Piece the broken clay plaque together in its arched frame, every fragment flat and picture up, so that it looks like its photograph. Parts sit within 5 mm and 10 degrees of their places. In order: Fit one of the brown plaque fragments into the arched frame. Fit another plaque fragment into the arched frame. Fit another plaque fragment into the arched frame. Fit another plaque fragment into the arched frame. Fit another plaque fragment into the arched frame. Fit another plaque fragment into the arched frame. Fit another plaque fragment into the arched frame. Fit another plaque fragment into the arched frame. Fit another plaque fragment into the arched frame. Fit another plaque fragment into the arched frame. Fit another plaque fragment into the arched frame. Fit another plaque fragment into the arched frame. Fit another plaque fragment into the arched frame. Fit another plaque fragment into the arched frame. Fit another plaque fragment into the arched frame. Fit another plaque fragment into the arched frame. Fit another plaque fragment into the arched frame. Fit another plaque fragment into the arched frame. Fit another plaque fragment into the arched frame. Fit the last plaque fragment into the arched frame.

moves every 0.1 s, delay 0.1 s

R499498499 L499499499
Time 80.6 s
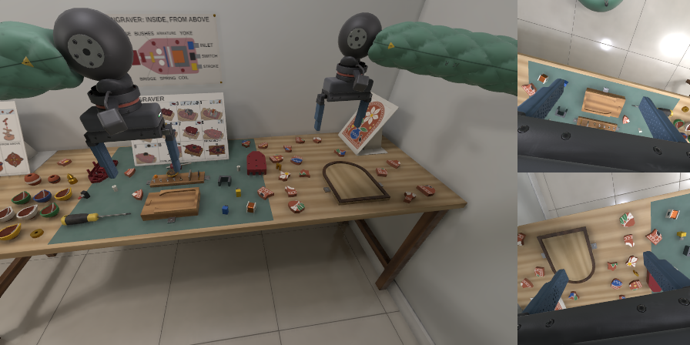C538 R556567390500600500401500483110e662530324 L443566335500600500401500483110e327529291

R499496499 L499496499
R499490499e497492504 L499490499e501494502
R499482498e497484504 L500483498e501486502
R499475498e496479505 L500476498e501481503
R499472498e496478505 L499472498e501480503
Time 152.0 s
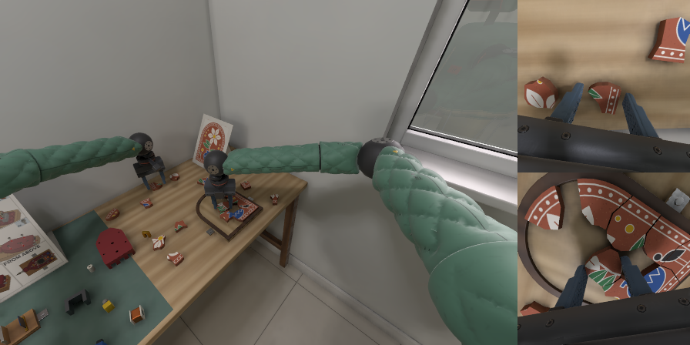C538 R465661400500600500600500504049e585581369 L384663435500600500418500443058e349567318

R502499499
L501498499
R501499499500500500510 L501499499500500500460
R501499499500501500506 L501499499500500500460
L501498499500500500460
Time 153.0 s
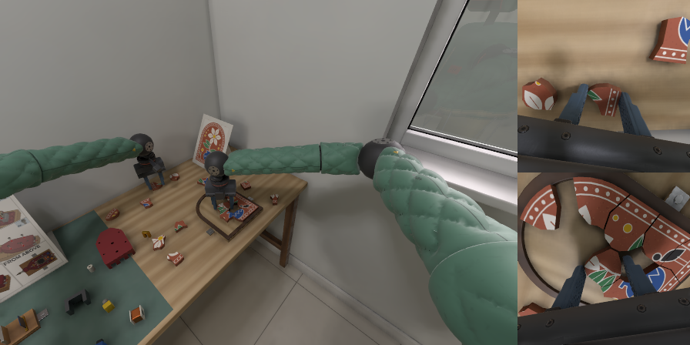C538 R465661400500600500600500503055e586582369 L384663435500600500418500443046e349567318

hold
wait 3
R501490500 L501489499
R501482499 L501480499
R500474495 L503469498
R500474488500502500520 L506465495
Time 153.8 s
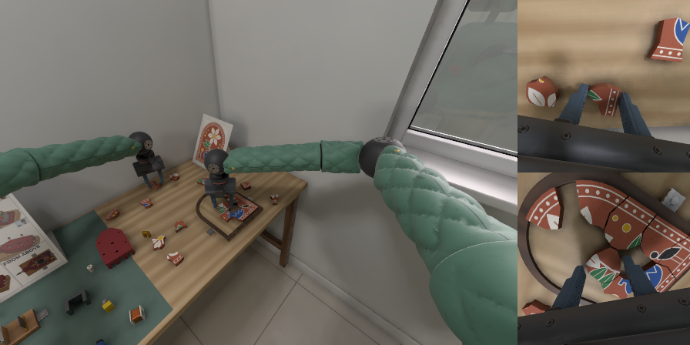C538 R465658400500600500600500503055e586580369 L384660434500600500418500443046e349566317

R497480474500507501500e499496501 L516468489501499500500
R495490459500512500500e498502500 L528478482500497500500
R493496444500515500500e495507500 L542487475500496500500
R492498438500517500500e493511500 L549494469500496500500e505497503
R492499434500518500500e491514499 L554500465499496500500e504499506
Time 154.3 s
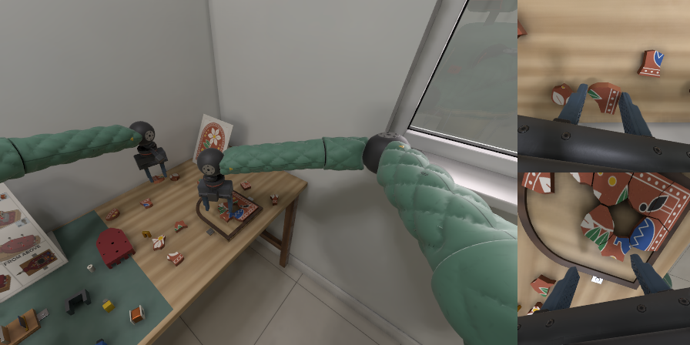C538 R463650384500600500599500488075e588577370 L394648428500600501420500440047e345559315

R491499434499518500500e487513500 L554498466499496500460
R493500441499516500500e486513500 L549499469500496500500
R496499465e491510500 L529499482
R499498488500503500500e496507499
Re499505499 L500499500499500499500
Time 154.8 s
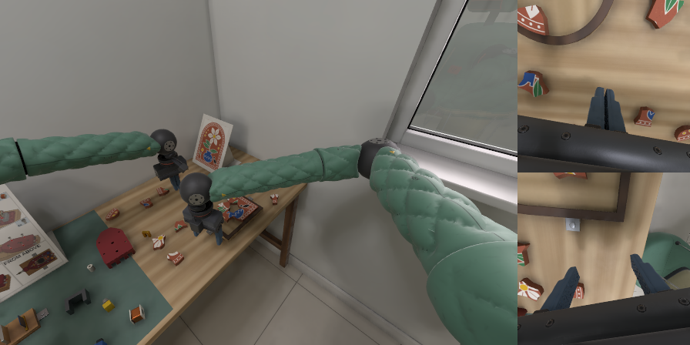C538 R459650355500600500592500462075e583582370 L418647413499600501424500435000e345557315

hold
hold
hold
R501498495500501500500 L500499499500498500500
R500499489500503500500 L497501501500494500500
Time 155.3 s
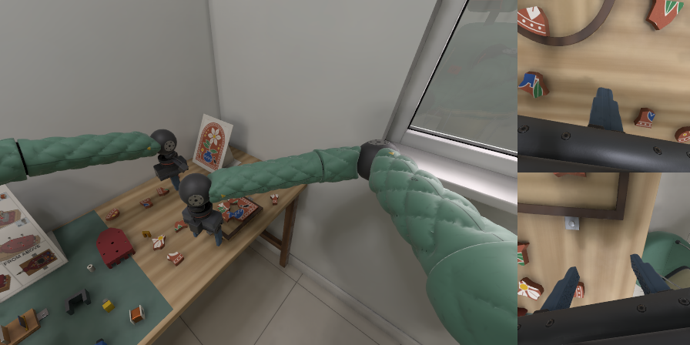C538 R459650355500600500592500461075e583583370 L417648413500600500424500435000e345557315

R498499477500506500500 L491503505500485500500
R496499466500509500500 L485504509500477500540
R495498461500511500500 L480506511500470501540
R496498462500510500500 L477506512500466501540
R497499472500507500500 L476506513501463500540
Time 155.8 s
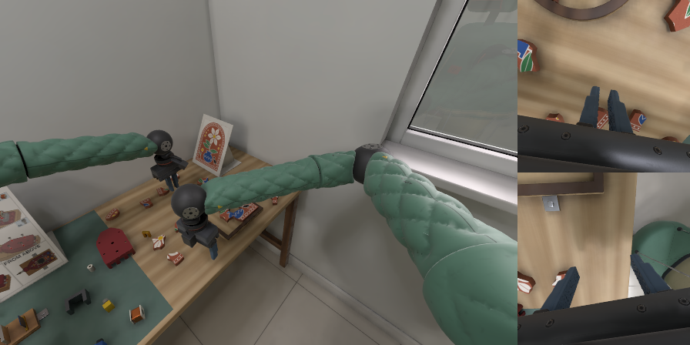C538 R457650341500600500586500448075e578588370 L410651418500600500454500411036e345560315

R499499484500504500500 L476505513501463500528e506508506
Re498501500 L476505513500463500500e508506507
L477502514500464500500
L478500512500467501500
L482499510501472501500
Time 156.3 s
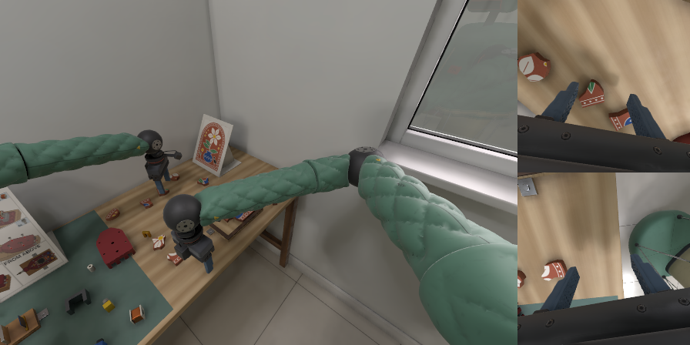C538 R456650335500600500583500444075e576588370 L398654424500600500513500401071e345561315

L488498507501481500500
L494498503500490500500
hold
R501499499
hold
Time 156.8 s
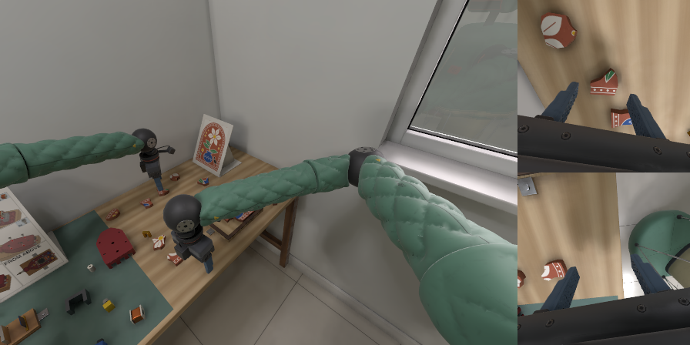C538 R456650335500600500583500444075e576588370 L392654428500600500542500409071e346562315

hold
L501504498501500500487
L500511498
L500515498500499500500
L500513499
L500512498
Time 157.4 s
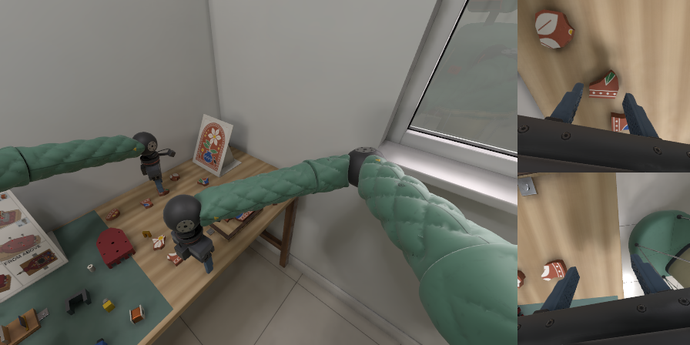C538 R456651335500600500583500444075e576588370 L392658428500600500542500409058e346564315

L500510499
L501506499
L502503499
L501501499
hold
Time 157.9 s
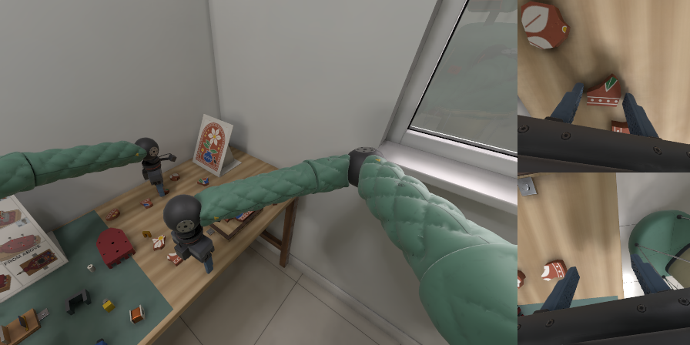C538 R456651335500600500583500444075e576588370 L392664427500600500542500409058e346566316

hold
L501498499500500500460
L501498499500500500460
L501498499500500500460
L501498499500500501460
L501498499500500501490
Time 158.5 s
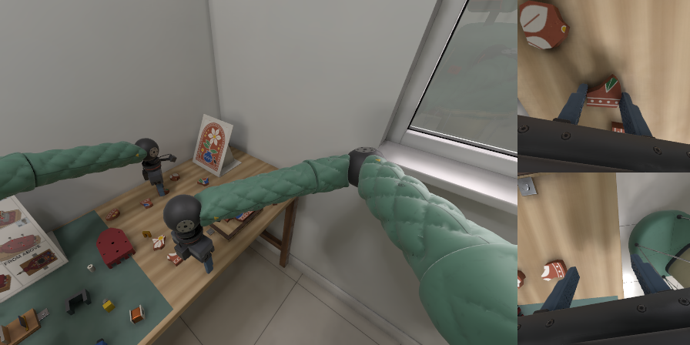C538 R456651335500600500583500444075e576588370 L392664427500600500542500409047e346567316

L501498499500500500490
L501498499500500500490
hold
hold
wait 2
L501489499
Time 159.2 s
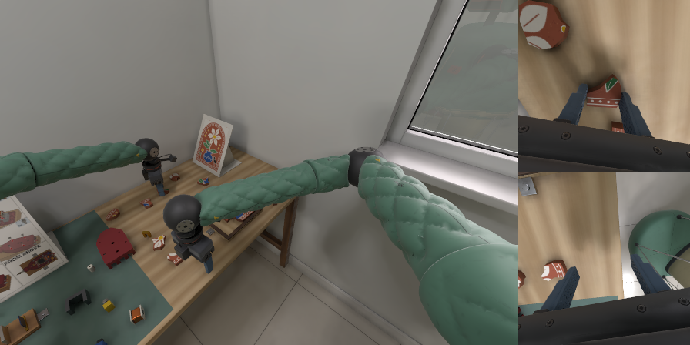C538 R456651335500600500583500444075e576588370 L392664427500600500542500409047e346566316

L502480499
L503470499501499500500
L506464496e501487502
L515468489500498500500e501488502
L527475483500497500500e503491504
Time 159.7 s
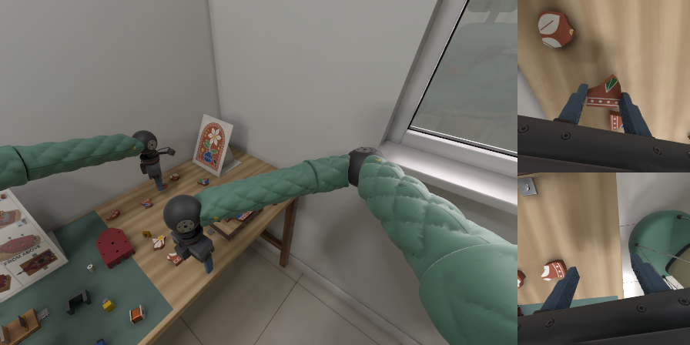C538 R456651335500600500583500444075e576588370 L393654427500600501543501410047e344562314

L541487475499495500500e504497504
L550493470499494500500e506499506
L555499466499493500500e508503508
L555498466500493500500e509502509
L556499465500493500500e512503512
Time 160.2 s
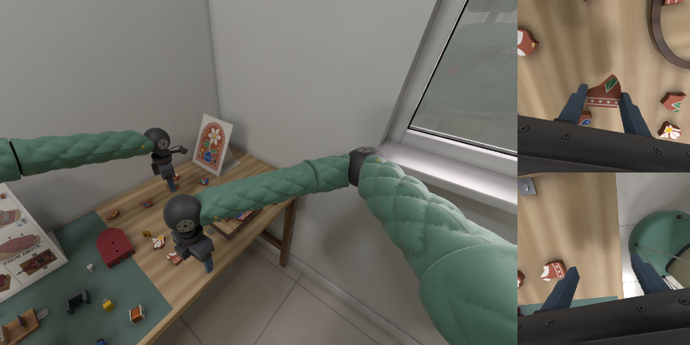C538 R456650335500600500583500444075e576588370 L413648414500600500551501414047e344556314

L555499466500493499500e513503513
Re501500500 L554498467499493499500e515504514
L554499467499493500500
L550503469500494500500
L544509472500495500500
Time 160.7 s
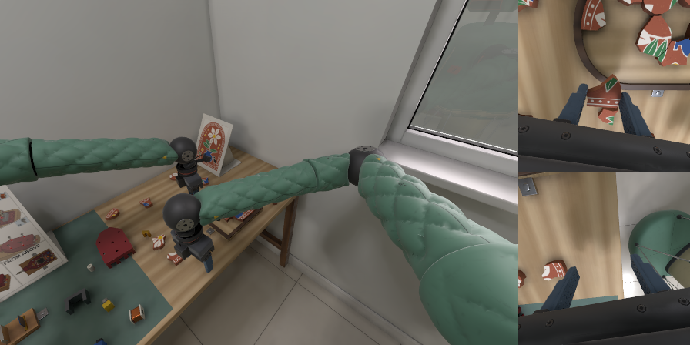C538 R456650335500600500583500444075e576588370 L441648397500600500562500421047e349556319

L530513481500496500500
L516516489
L507514495
L503509498
L501504499
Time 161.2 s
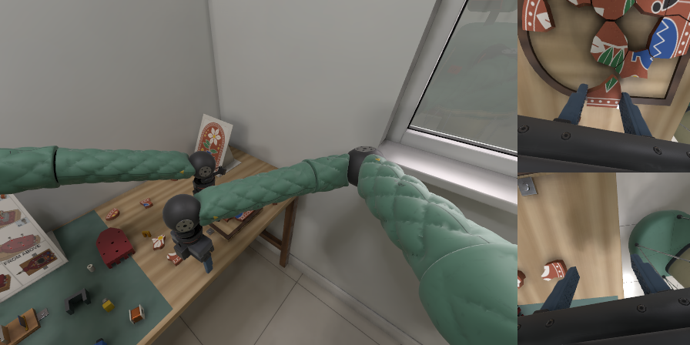C538 R456650335500600500583500444075e575588370 L455655389500600500566500425047e354560323

L501501499
hold
hold
L501499499
L501501499
L501502499
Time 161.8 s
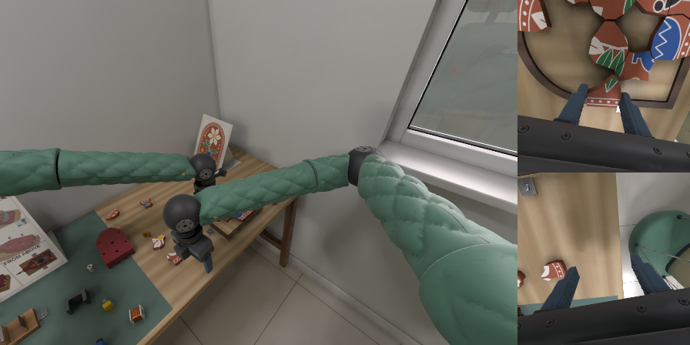C538 R456650335500600500583500444075e576588370 L455656389500600500566500425047e354561323

L501504499
L501506500
L501508499
L502506498
L503503497e504504503
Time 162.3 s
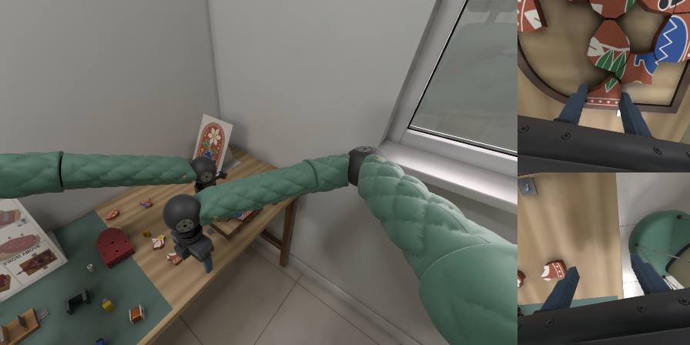C538 R456650335500600500583500444075e576588370 L455660389500600500566500425047e355563324

L503500497e504503503
L502499498500500500510e504502503
L501499499500500500505
hold
L501498499
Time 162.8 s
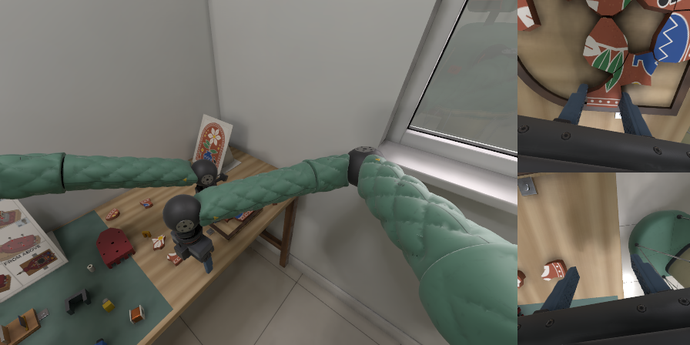C538 R456650335500600500583500444075e576588370 L455661388500600500566500425054e355563324

hold
hold
hold
L501491499
L500482499
L496475500500499500500
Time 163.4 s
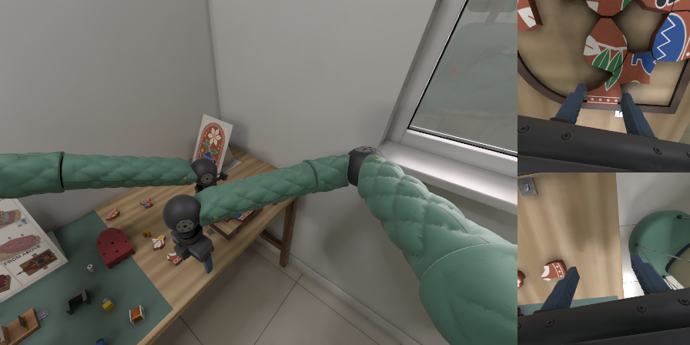C538 R456650335500600500583500444075e576588370 L456659388500600500566500425052e355563324

R500499499 L490474500500498500511
R497499501 L475481500500495500500
R492499504 L459490501500492500500
R479498510 L444497502500489500500e473500474
R466499516 L437498502500488500500e472500471
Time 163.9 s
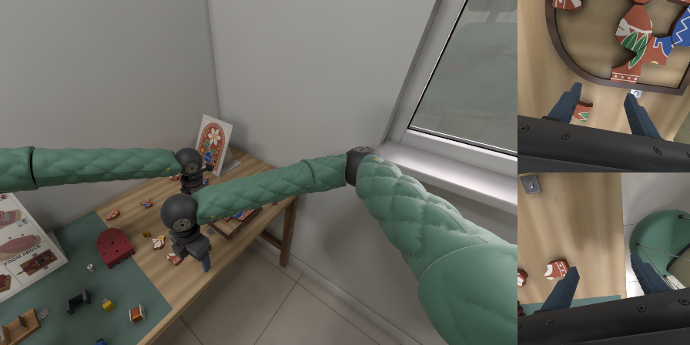C538 R453651336500600500583500444075e574588370 L442651388500600500572500431063e347558317

R457499521 L433498503500488500500e471500468
R456500522500501501500 L434499502500488500500e474503469
R465502518 L433498503500487500500e477501471
R478507511 L434498502500487500500e479503471
R492507505 L436498502500487501500e482502474
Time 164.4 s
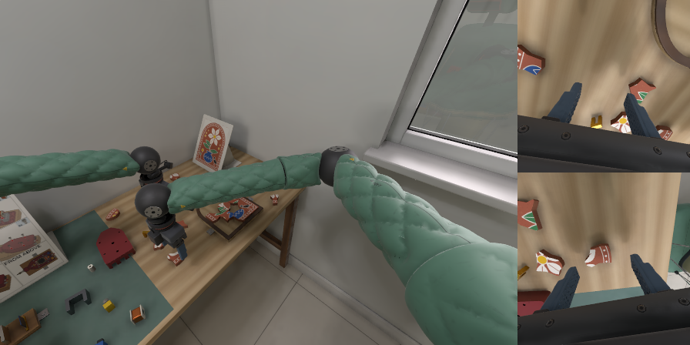C538 R434652346500600500582500443075e558588371 L408650390501600500586499449063e332556299

R498504502 L434497502500487501500
R502505499 L433499502500487501500
L433497503500488500500
R501499499 L437499502500488500500e492504485
L442500502500489501500e494503488
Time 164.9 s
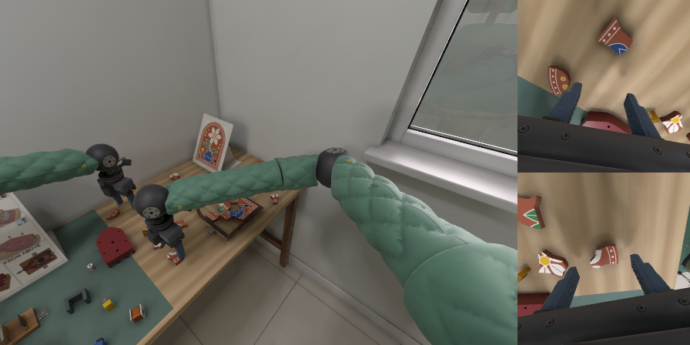C538 R432654348500600500582500443075e556590371 L370651392501600500596499472063e320557281

L458502502500492501500e498503496
L475507501500495501500e501507502
L488506501e503507506
L496504499e504505508
L500502499
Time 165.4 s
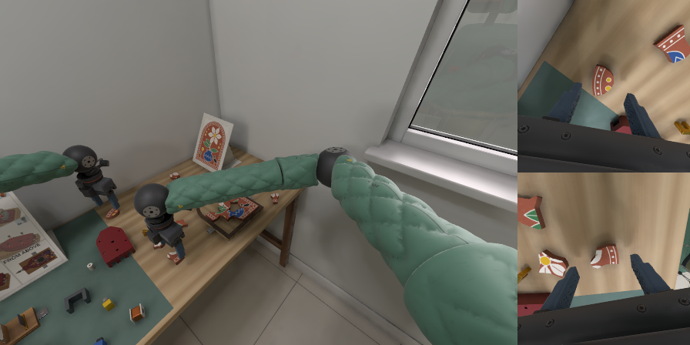C538 R432653348499600500582500443075e556589371 L357653393500600500598500480063e319557278

hold
hold
hold
R501505499500499500486 L501504499500501500486
R500511499 L500511498500504500500
R500514499 L500514498500506500500
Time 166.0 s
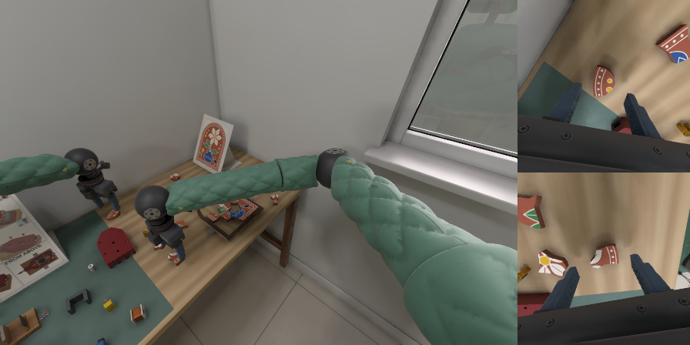C538 R432655348500600500583500444075e556590371 L356655393500600500598500480062e319558278

R500513499 L500513499500506500500
R500512499500499500500 L501511499500504500500
R501511499 L501510499
R501508499 L501507499501501500500
R501504499 L501504499
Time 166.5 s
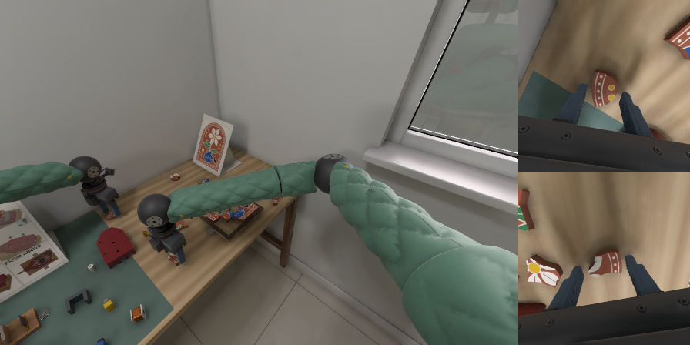C538 R432663347500600500583500445061e556594369 L356663393500600500596500472049e320561279

R501501499
hold
R501499499500500500460 L501498499500500500460
R501498500500500500460 L501498499500500500460
R500498499500500500460 L501498499500500500460
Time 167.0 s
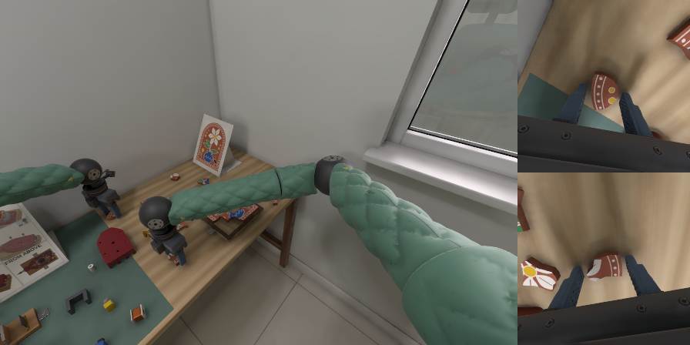C538 R432664347500600500583500445061e556595369 L356664393500600501596500472049e320562279

R501498499500500500460 L501498499500500500460
R501499499500500500490 L501498499500500500490
R501498500500500500490 L501498499500500500490
R501498499500500500490 L501498499500500500490
hold
R501499499
hold
